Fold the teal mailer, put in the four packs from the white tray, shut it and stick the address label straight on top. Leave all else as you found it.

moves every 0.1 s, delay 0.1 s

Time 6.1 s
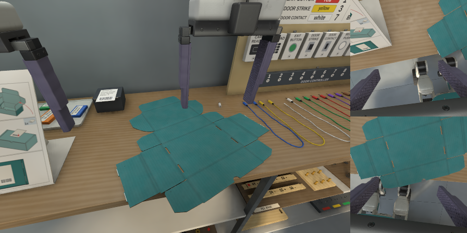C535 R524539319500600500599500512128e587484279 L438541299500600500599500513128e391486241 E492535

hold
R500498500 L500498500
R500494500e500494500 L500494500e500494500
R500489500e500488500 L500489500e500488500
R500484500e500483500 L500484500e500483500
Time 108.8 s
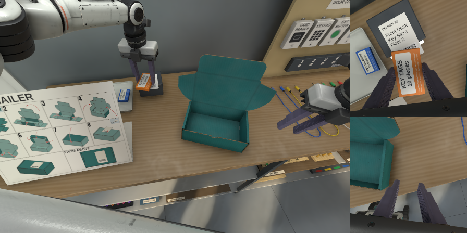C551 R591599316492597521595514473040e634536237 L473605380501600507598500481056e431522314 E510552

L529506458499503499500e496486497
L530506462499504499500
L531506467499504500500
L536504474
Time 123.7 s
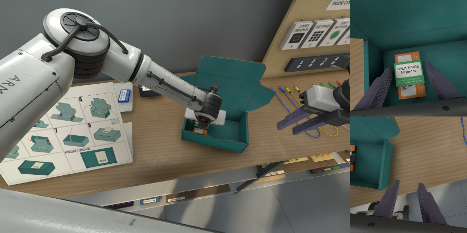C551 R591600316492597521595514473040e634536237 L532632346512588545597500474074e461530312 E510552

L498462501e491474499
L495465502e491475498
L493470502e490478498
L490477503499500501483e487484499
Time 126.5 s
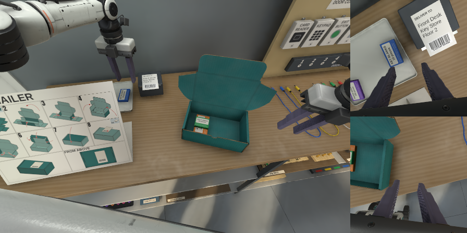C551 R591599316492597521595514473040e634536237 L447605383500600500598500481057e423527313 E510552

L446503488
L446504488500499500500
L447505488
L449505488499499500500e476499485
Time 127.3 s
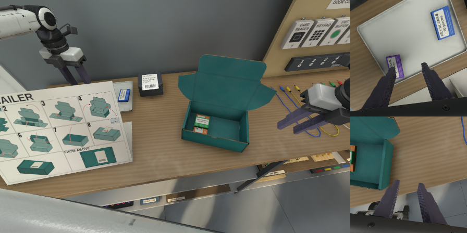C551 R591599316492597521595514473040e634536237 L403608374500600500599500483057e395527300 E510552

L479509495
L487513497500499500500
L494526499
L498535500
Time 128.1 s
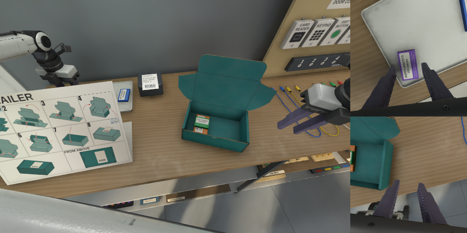C551 R591599316492597521595514473040e634536237 L392623371500600500599500485057e394535299 E510552

L500502501501500500497
L500511502504500500497
L500520504506499499500
L500522504505499499500e498507499
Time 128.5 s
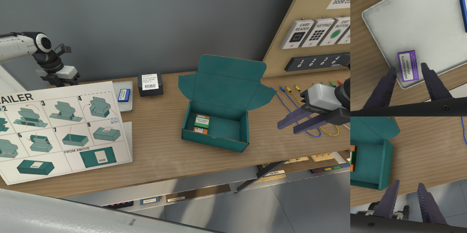C551 R591599316492597521595514473040e634536237 L392625372500600502599501485054e392535298 E510552

L500520502e503505502
L500516501e504508503
L500512501e504507502
L500506501
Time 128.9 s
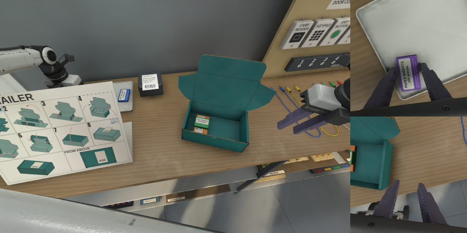C551 R591599316492597521595514473040e634536237 L392634373501600507599500486054e393539298 E510552

hold
hold
L499500500500500500460
L499500500500500500460
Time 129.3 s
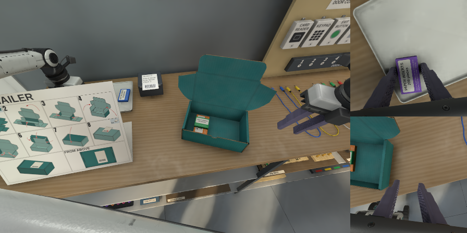C551 R591599316492597521595514473040e634536237 L392635373501600507599500486054e394540299 E510552

L500500500500500500460
L500500500500500500460
L500500500500500500490
L500500500500500500490
L500496500500500500490
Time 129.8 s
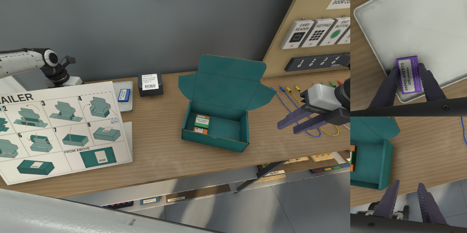C551 R591599316492597521595514473040e634536237 L392635373501600507599500486043e394540299 E510552

L500488500
L500480499
L501475499
L501473499
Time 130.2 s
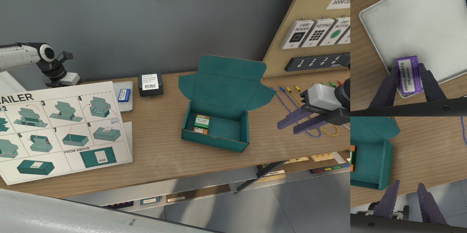C551 R591599316492597521595514473040e634536237 L392629373500600507599501486043e392537298 E510552

L500471500
L500468500
L500465499
L500472500e498487497
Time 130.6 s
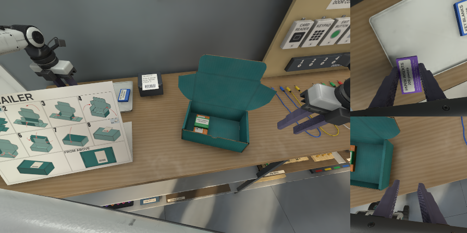C551 R591599316492597521595514473040e634536237 L392616373500600507599501486043e389532295 E510552

L500486500e500492499
Le501497501
hold
hold
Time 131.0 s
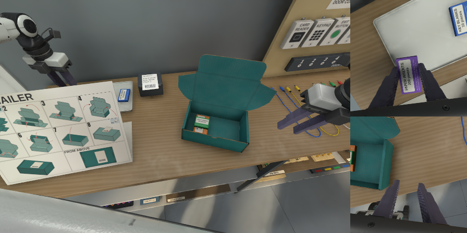C551 R591599316492597521595514473040e634536237 L392610373501600507599500486043e388528294 E510552

L522497507
L544494514500501500500
L553493515
L551493513500501500500
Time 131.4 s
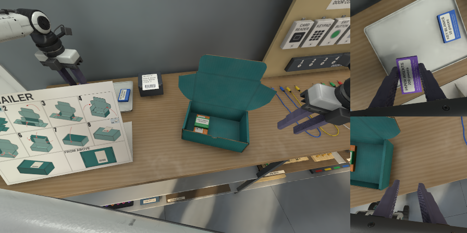C551 R591599316492597521595514473040e634536237 L404609376500600507599501485043e392527298 E510552

L548494512e524494515
L547495511500501499500e526494516
L545495510
L544496508500501500500
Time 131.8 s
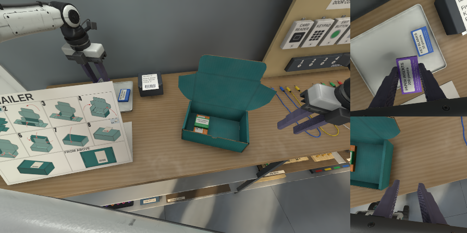C551 R591599316492597521595514473040e634536237 L425606381501600507599500484043e403525305 E510552

L542497507501502500500
L540497507
L538497506500501499500
L536498505
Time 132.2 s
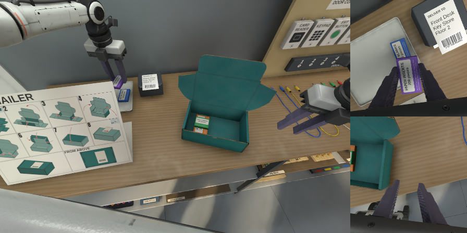C551 R591599316492597521595514473040e634536237 L443605384501600507598500482043e413526310 E510552

L534498504500501500500e526499508
L533499504e526498506
L531498504501501500500
L529500502500501500500
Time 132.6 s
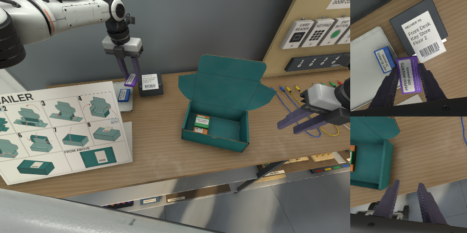C551 R591599316492597521595514473040e634536237 L458604386501600507598500481043e425526313 E510552

L526501497500502500500
L524501491
L523502482
L522503473500502499500
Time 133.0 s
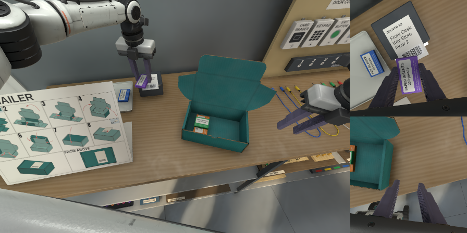C551 R591599316492597521595514473040e634536237 L470605383501600507598501479043e432526314 E510552

L521505466e485487496
L520505462499502500500e488488496
L521505461499502500500e492490497
L522505463e495493498
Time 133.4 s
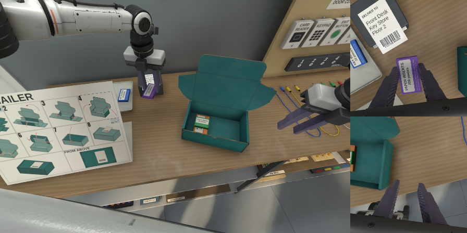C551 R591599316492597521595514473040e634536237 L479606368501600508597501476043e426521313 E510552

L523505466499502500500
L526504472
L530503477
L534502481
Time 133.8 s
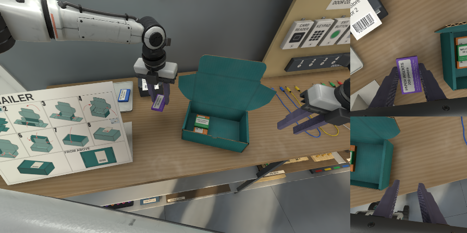C551 R591599316492597521595514473040e634536237 L489609354501600507597500475043e426519313 E510552

L539502484e530500504
L543502486e535500503
L547501487e539503502
L549501487e541505500
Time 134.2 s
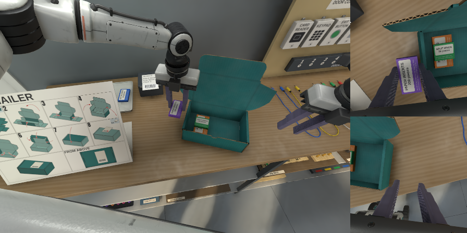C551 R591599316492598521595514473040e634536237 L507609347501600507597501475043e438519314 E510552

L548501488e541504497
L547501489
L544501491
L540502492
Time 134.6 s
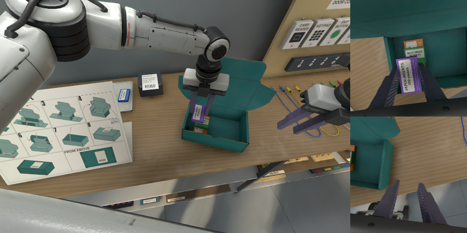C551 R591599316492598521595514473040e634536237 L528610342501600506597501474043e457522313 E510552

L534503493
L528504494
L522510496
L518516497
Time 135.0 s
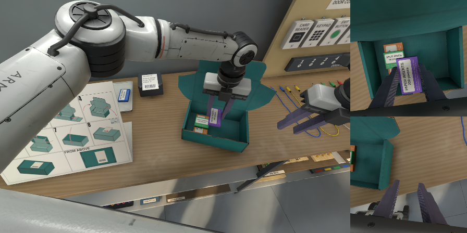C551 R591599316492597521595514473040e634536237 L542611339501600506597501474043e471526309 E510552

L513525497e517515493
L509532498e513518493
L505539499e511525494
L501542500e508527494
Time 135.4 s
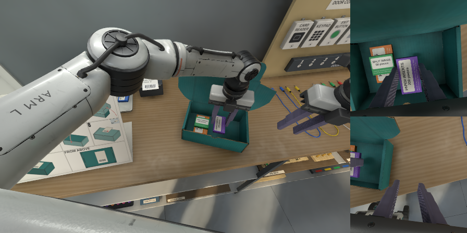C551 R591599316492597521595514473040e634536237 L547623338501600506597500474043e479534305 E510552

L500532500e504521495
L500518500501500500512e501515497
L500508500e500508499
Le500502500
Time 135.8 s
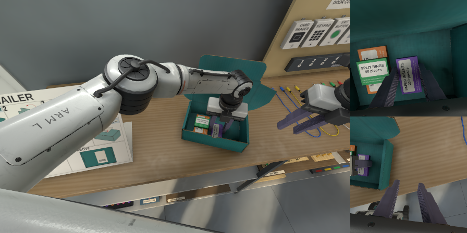C551 R591599316492597521595514473040e634536237 L547635338501600507597501474043e482543303 E510552

hold
hold
hold
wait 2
L500477500
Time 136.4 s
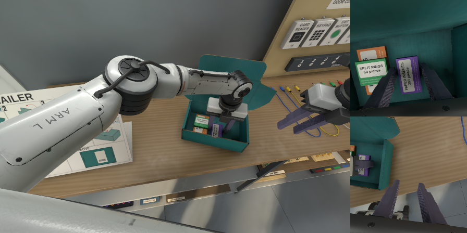C551 R591599316492597521595514473040e634536237 L547635338501600507597501474055e481544303 E510552

L500456500
L498452501e490467508
L496461501
L492470503499500500500
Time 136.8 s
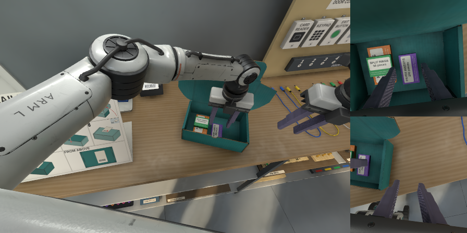C551 R591599316492597521595514473040e634536237 L547621338502600508597500474055e478534306 E510552

L490478503499500500505
L485486504500500500500
L480493506
L472497509
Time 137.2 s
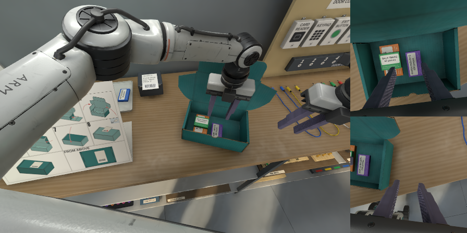C551 R591599316492597521595514473040e634536237 L542611339502600507597500474055e472527308 E510552

L465498512500500500500e468491510
L459498514501500500500e462489509
L454498516e459490507
L452499518500500500500
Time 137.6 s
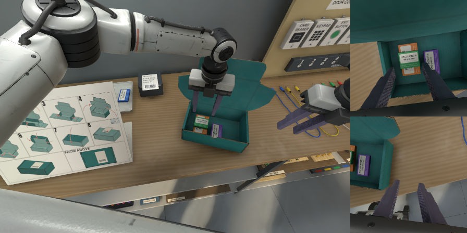C551 R591600316492597521595514473040e634536237 L527610344502600509597500474060e458524313 E510552

L451498519500500500500
L451499520
L452498521501500500500e464498499
L455498522e469496497
